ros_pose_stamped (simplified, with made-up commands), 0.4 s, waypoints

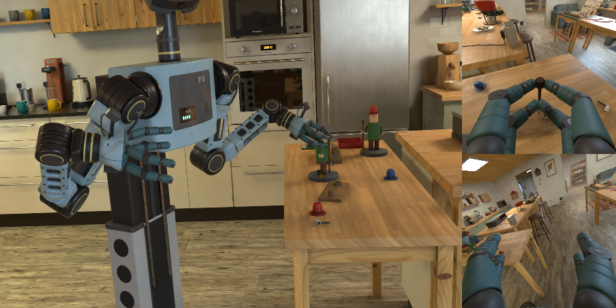R 286 -364 358, 75 64 -19, 56 -76 -33, 112, tips 19 -66 131, 19 66 131, -19 66 131, -19 -66 131. L 309 501 203, 89 4 -46, 3 -100 -2, 9, tips 19 14 130, 19 -11 131, -19 -5 130, -19 5 130. Base. Camera 952 -1235 599, -49 84 -22, 87 49 -7
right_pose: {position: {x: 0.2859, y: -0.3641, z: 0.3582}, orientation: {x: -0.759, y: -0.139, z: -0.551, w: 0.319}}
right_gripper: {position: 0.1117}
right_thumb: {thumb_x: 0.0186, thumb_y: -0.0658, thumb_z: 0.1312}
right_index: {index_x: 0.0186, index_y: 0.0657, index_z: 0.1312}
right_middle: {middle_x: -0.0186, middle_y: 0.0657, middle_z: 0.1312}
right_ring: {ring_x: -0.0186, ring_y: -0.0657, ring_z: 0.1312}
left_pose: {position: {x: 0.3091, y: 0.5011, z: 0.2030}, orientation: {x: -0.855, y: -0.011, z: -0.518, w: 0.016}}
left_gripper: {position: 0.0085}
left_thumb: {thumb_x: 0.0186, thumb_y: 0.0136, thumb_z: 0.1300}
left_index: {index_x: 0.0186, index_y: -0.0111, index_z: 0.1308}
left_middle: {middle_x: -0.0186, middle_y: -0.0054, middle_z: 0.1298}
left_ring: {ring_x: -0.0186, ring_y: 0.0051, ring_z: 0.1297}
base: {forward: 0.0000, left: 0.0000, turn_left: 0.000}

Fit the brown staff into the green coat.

right_pose: {position: {x: 0.2857, y: -0.3638, z: 0.3583}, orientation: {x: -0.759, y: -0.140, z: -0.551, w: 0.318}}
left_pose: {position: {x: 0.2659, y: 0.5815, z: 0.2345}, orientation: {x: -0.824, y: -0.215, z: -0.505, w: 0.142}}
left_gripper: {position: 0.0000}
left_thumb: {thumb_x: 0.0186, thumb_y: 0.0002, thumb_z: 0.1239}
left_index: {index_x: 0.0186, index_y: 0.0108, index_z: 0.1192}
left_middle: {middle_x: -0.0186, middle_y: 0.0135, middle_z: 0.1188}
left_ring: {ring_x: -0.0186, ring_y: -0.0135, ring_z: 0.1187}
base: {forward: -0.0001, left: 0.0001, turn_left: 0.000}
